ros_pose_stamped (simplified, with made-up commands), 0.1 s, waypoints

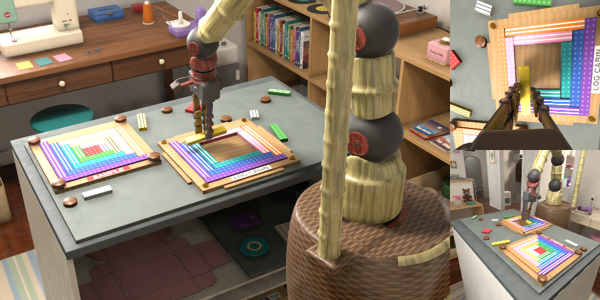R 559 45 85, 14 -8 -99, -97 19 -15, 24. Base. Camera -697 990 920, 68 -54 -50, -64 -77 -3
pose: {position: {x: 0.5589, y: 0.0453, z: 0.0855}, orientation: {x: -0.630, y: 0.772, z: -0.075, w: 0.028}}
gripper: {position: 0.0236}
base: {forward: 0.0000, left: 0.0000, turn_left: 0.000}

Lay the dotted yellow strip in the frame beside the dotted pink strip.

pose: {position: {x: 0.5651, y: 0.0191, z: 0.0861}, orientation: {x: -0.630, y: 0.771, z: -0.088, w: 0.029}}
gripper: {position: 0.0170}
base: {forward: 0.0002, left: 0.0000, turn_left: 0.000}
